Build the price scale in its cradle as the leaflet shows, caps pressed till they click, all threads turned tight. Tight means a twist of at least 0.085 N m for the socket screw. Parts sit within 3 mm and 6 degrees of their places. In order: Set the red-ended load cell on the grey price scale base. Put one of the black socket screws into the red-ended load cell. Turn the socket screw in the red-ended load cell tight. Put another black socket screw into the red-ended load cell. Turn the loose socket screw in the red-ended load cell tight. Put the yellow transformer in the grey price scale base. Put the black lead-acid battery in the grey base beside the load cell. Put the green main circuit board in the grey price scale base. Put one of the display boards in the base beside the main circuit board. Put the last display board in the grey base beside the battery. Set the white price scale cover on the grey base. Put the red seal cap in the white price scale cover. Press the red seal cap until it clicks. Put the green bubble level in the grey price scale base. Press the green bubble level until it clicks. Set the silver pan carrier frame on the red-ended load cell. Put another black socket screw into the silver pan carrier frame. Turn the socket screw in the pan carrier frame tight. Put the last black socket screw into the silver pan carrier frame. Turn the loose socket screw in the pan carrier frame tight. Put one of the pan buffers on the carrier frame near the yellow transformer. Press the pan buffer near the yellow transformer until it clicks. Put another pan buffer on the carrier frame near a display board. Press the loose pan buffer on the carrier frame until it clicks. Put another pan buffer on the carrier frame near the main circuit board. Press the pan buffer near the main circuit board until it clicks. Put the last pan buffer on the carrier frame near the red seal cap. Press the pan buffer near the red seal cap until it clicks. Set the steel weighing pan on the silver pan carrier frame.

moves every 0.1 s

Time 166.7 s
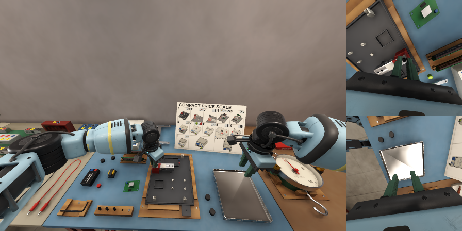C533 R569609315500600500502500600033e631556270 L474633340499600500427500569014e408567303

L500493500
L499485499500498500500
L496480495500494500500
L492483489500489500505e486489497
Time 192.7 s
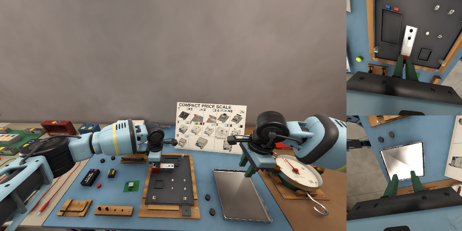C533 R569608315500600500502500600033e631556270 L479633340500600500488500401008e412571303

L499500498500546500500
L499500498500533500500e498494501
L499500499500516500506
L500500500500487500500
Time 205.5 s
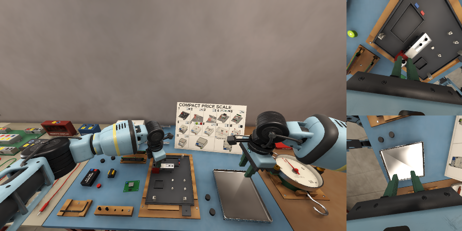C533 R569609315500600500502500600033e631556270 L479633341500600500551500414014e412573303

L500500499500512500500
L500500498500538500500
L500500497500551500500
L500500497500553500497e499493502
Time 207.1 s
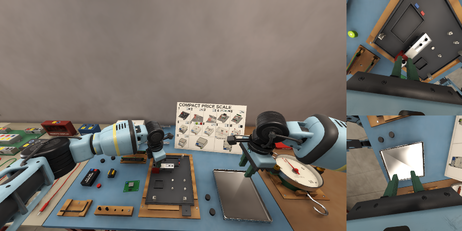C533 R569609315500600500502500600033e631556270 L479633341500600500551500414014e412573303

L500500499500513500500
L501500498500538500500
L500500498500550500500
L500500497500552500497
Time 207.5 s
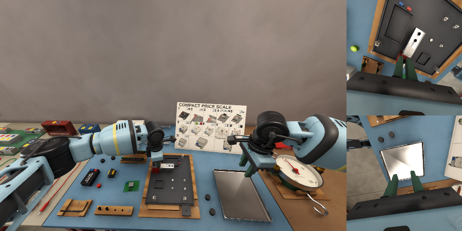C533 R569608315500600500502500600033e631556270 L479633340500600500511500401008e412572303

L500500497500553500500e499493502
L499500498500550500500
L499500498500536500500
L499500499500516500506
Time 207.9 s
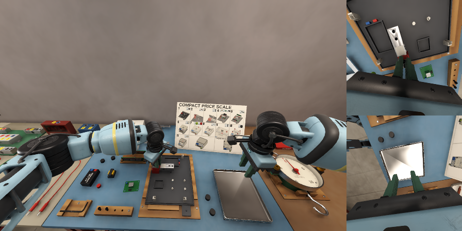C533 R569608315500600500502500600033e631556270 L479633339500600500449500414008e412570303

L500500500500486500500
L501500501500458500500
L501500503500445500500e502503499
L500500503500443500500
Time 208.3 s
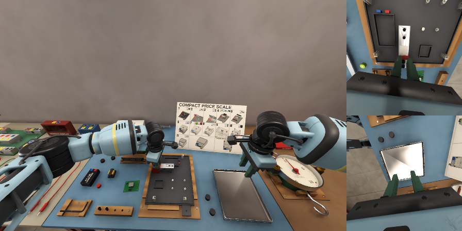C533 R569608315500600500502500600033e631556270 L479633340500600500490500401014e412571303

L500500503500443500500
L499501502499447500500
L499500501499467500500
L500500501500488500500
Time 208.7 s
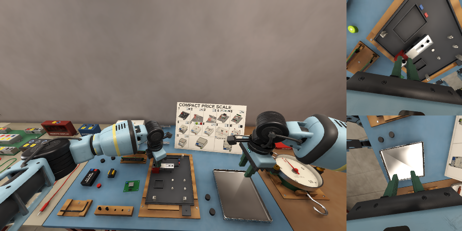C533 R569609315500600500502500600033e631556270 L479633341500600500557500418014e412574303

hold
hold
L500500499500506500493
L500500499500514500500e500495502
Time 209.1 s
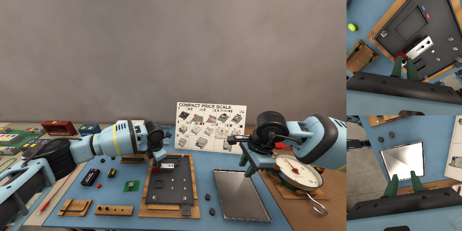C533 R569609315500600500502500600033e631556270 L479634341500600500556500417014e412574303

L501500499500528500500
L501499498500540500500
L501500498500546500500
L500500498501547500500
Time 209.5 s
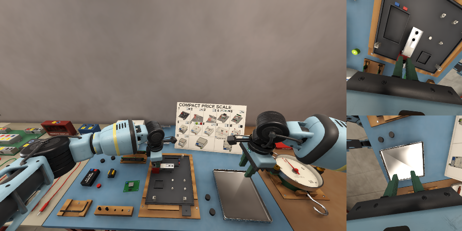C533 R569608315500600500502500600033e631556270 L479633340500600500505500400009e412572303

L499501498501548500500e498493501
L499501498500545500500
L499501498499534500497
L499501499500516500505
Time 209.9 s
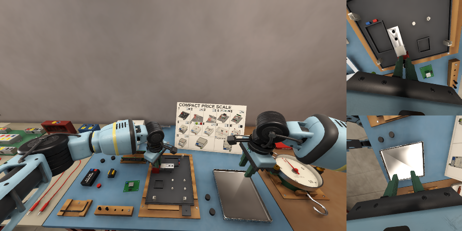C533 R569609315500600500502500600033e631556270 L479633339500600500446500416008e412569304

L500501501500487500500
L500500502500461500500
L501500502500449500500e501503500
L501500502500448500500
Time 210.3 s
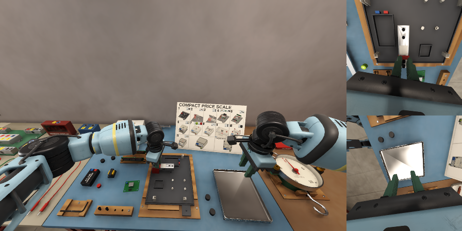C533 R569609315500600500502500600033e631556270 L479633340500600500476500403013e412571303

L500499503500448500500
L499499503499450500500
L499500502499463500500
L500501500500483500493
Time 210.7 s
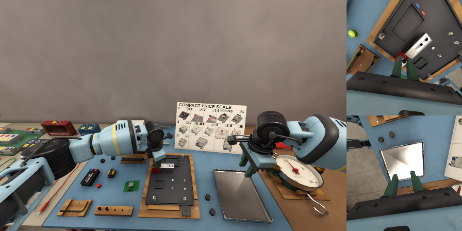C533 R569608315500600500502500600033e631556270 L479633341500600500552500414013e412573303

L501500499500513500500
L501500498500539500500e500493502
L501500498500551500500
L500500498500552500497
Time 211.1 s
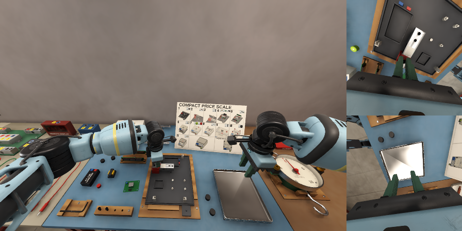C533 R569608315500600500502500600033e631556270 L479633340500600500511500401008e412571303

L500500498501552500500
L499500498500549499500e498493500
L499500498500536499500
L500500499500518500506
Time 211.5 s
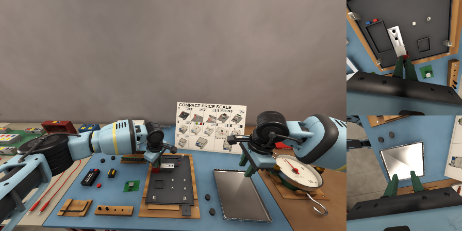C533 R569608315500600500502500600033e631556270 L479633340500600500450500413008e411569303

L500500500500488500500
L501500501500461500500
L500500502500449501500
L500500503499447501500e502504500
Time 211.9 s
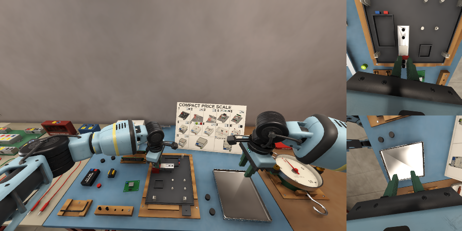C533 R569609315500600500502500600033e631556270 L479634340500600500485500401014e412571303

L500500503500448500500
L500500502500450500500
L499500501500464500500
L500500501500483500493
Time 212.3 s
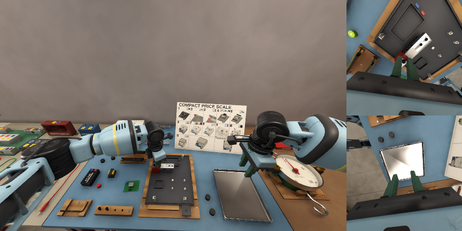C533 R569608315500600500502500600033e631556270 L479633341500600500551500414014e412573303

L500500500500512500500
L501500499500538500500e500493502
L501500498500550500500
L500500498500552500497
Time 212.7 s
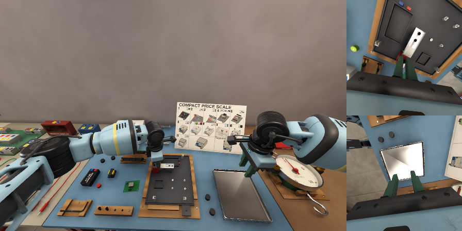C533 R569608315500600500502500600033e631556270 L479633340500600500511500401008e412571303

L500500497500552499500
L500500498500550499500e498493501
L500500498500537500500
L500500499500518500506
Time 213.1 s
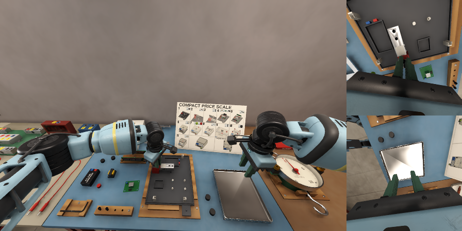C533 R569608315500600500502500600033e631556270 L479633340500600500446500416008e412569304

L500500500500488500500
L501500501500461500500
L500500502500449500500
L500501502500448500500e501504499
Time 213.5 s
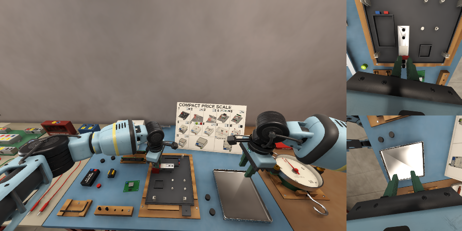C533 R569608315500600500502500600033e631556270 L479633340500600500486500401014e412571303

L500500503500448500500
L500500503500450501500
L499501501499464501500
L500500500500483500493
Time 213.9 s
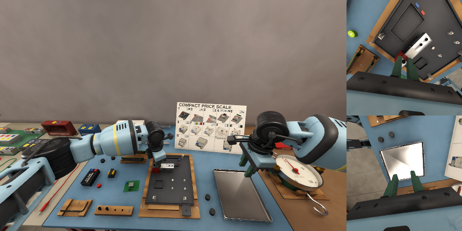C533 R569609315500600500502500600033e631556270 L479634341500600500551500414014e412573303

L500499500500512499500
L501500498500538499500e499494502
L501500498500550500500
L500500498500552500497
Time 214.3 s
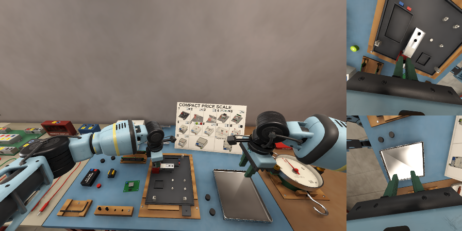C533 R569608315500600500502500600033e631556270 L479633340500600500512500401008e412571303

L500500498500553500500
L499500498500550500500
L499500498500537500500e498494501
L500500499500517500506
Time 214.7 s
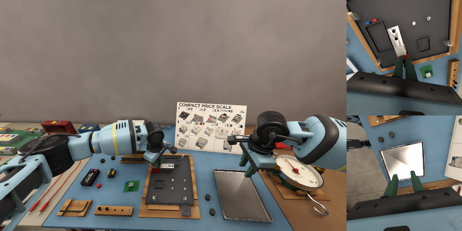C533 R569608315500600500502500600033e631556270 L479633339500600500446500416008e412569303

L500500500500487500500
L501499502500462500500
L500499503500451500500
L500500502500449500500e501503499
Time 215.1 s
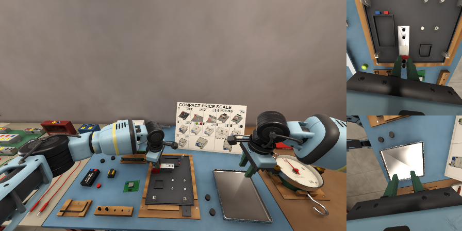C533 R569608315500600500502500600033e631556270 L479633340500600500485500401014e412571303

L500500502500448500500
L500500502500451500500
L499501501499463500500
L500500501500482500486
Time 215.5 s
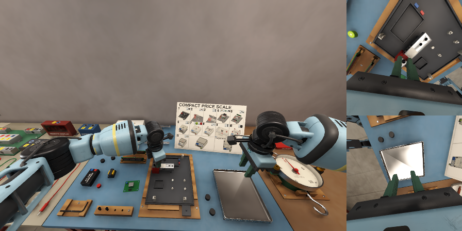C533 R569609315500600500502500600033e631556270 L479633341500600500551500414014e412573303

L500500500500512500500
L501500499500537500500
L501500498500548500500e500492502
L500500498500547500500
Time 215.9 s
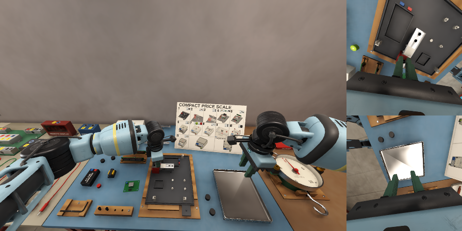C533 R569608315500600500502500600033e631556270 L479633340500600500514500401009e412571303

L500500498500530500500
hold
hold
L500500500500500500500
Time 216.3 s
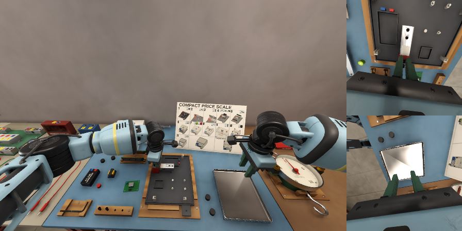C533 R569608315500600500502500600033e631556270 L479633340500600500487500401008e412571303

L500500500500503500500
L500500499500515500500
L500500499500527500500
L499500498500533499500
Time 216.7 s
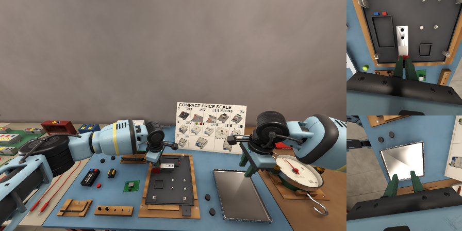C533 R569608315500600500502500600033e631556270 L479633340500600501472500404008e412570303

L499500499500532499500
L499500499500520500500
L499500500500508501500
hold
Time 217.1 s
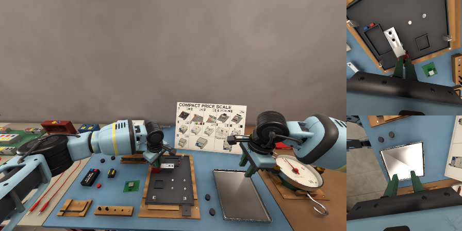C533 R569608315500600500502500600033e631556270 L479633339500600500440500420008e411570303

L500500500
L500500500500500500510
L500500500500500500506
hold
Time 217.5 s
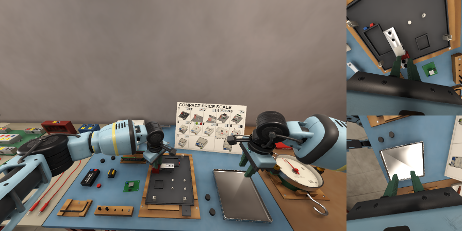C533 R569608315500600500502500600033e631556270 L479633339500600500439500421017e411570303

hold
L500499500
L499492500e499493501
L497485500500499500500e496489501
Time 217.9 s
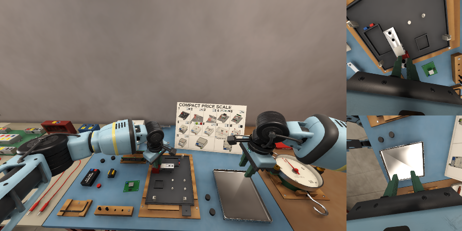C533 R569608315500600500502500600033e631556270 L479632339500600500439500421014e411569303

L489482500500496500500
L478485499500493500540
L464493500500489500500
L452503499499485500500
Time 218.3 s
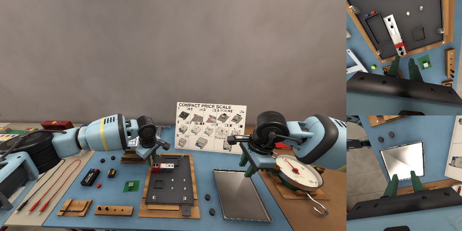C533 R569609315500600500502500600033e631556270 L470626339500600501448501415032e403565301

L448509498499483500500
L446509498500482500500e461499477
L446509498500482500500
L447508499500483500500
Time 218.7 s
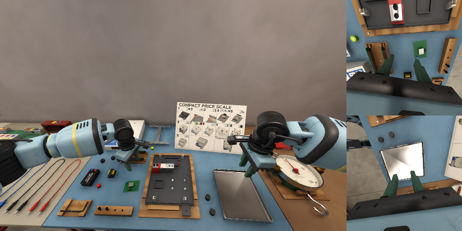C533 R569608315500600500502500600033e631556270 L447630338500600500472500404054e386566291

L447509499500483501500
L447509499500483501500
L453511498500485500500
L462513499500488500500
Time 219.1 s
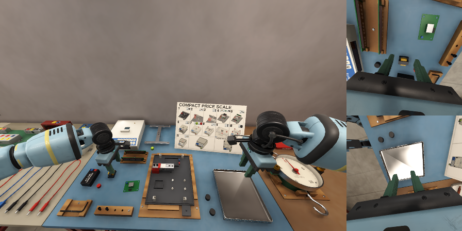C533 R569608315500600500502500600033e631556270 L424634337500600500496500400054e374566280

L477516499499492500500
L490516500e499502498
L498511500
hold
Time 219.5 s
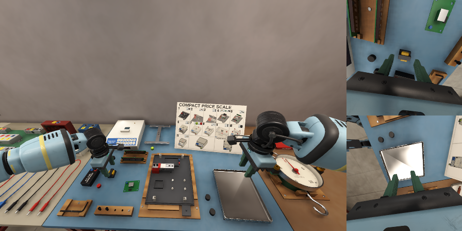C533 R569608315500600500502500600033e631556270 L418640337500600500504500400054e373567277

hold
hold
hold
L500506500
L500513499
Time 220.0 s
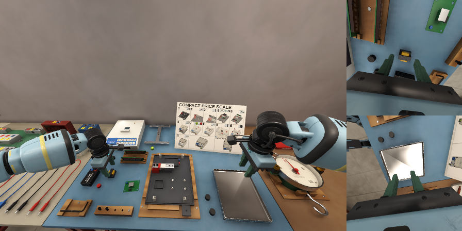C533 R569608315500600500502500600033e631556270 L418641337500600500503500400054e373568278

L500517498
L500515499
L500509499
L500503500
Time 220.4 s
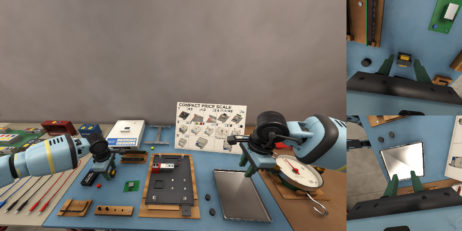C533 R569609315500600500502500600033e631556270 L418647337500600499503499400054e374570278

hold
L500500500500500500460
L500500500500500500460
L500500500500500500460
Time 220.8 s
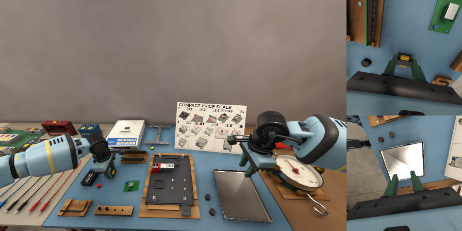C533 R569608315500600500502500600033e631556270 L418647337500600500503500400036e374570278

L500500500500500500463
hold
hold
L501492500500499500500
L504483499500497500500
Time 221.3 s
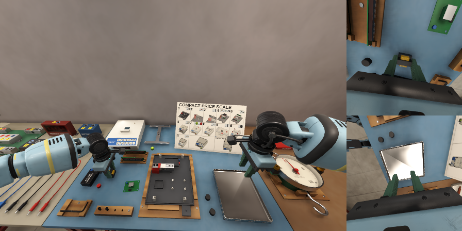C533 R569609315500600500502500600033e631556270 L418645337500600500505500400035e374570277

L513479498500491500500
L524481494500484500500
L536486492500476501500
L542491491500471501500e515501516
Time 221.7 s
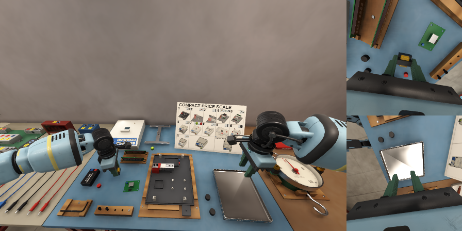C533 R569608315500600500502500600033e631556270 L428638335500600500527500404035e375569280

L546494489500469500500e518503518
L546493489500468500500e520505518
L547494489500467500500e523507519
L546494489500468500500
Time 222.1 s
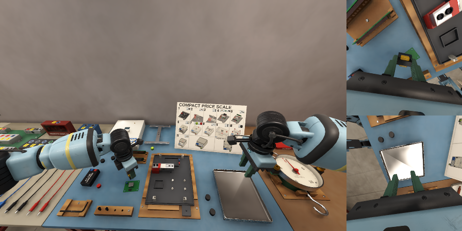C533 R569608315500600500502500600033e631556270 L450635329499600500572501431035e384570288

L546494490499468499500
L546493490499468499500
L546493489500468500500
L544495489500470500500
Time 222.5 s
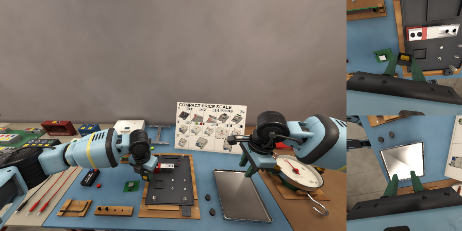C533 R569608315500600500502500600033e631556270 L470632325500600500596500471035e397574296

L538501491500474500500e530507512
L528507494500479500500
L517513496500487500500
L507516498
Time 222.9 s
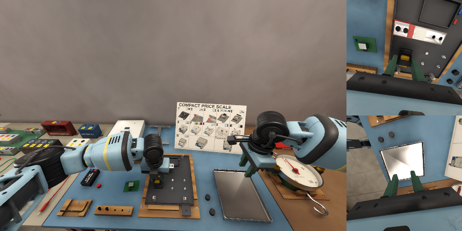C533 R569609315500600500502500600033e631556270 L481636323500600500600500496035e407578299

L502511499500499500500
hold
hold
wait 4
L500500501500499500500
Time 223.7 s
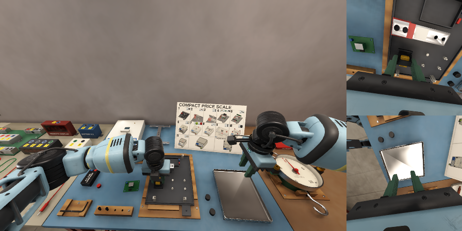C533 R569608315500600500502500600033e631556270 L481638322500600500600500497035e408580299

L500501502
L500503501500499500500
L500505500
L500506500
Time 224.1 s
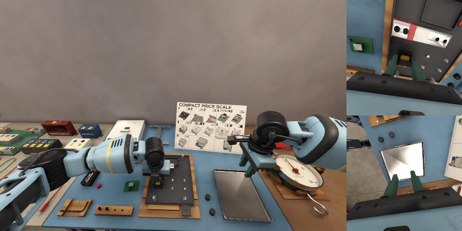C533 R569608315500600500502500600033e631556270 L481640323500600500600500498035e408580299

L500505500
L500503500
hold
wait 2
L500503499
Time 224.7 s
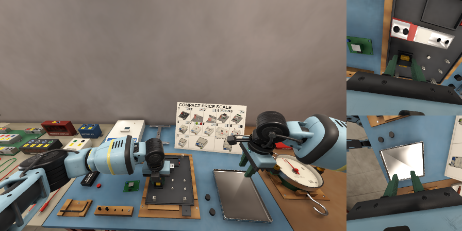C533 R569608315500600500502500600033e631556270 L481641323500600500600500498035e408581299

L500505499500500500510
L500504500500500500509
hold
hold
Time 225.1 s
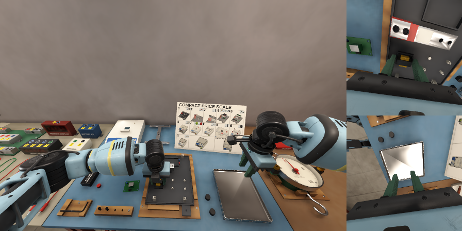C533 R569608315500600500502500600033e631556270 L481643323500600500600500498044e408582298

L500499500
L500493500
L499485500
L494477501500497500500
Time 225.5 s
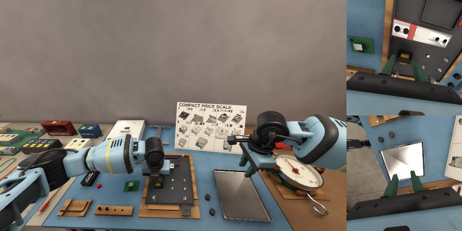C533 R569608315500600500502500600033e631556270 L481638323500600500600500499044e408581299

L487475502500493500500
L474482503500487500500e477488494
L461493504500481500540
L453499505500477500540
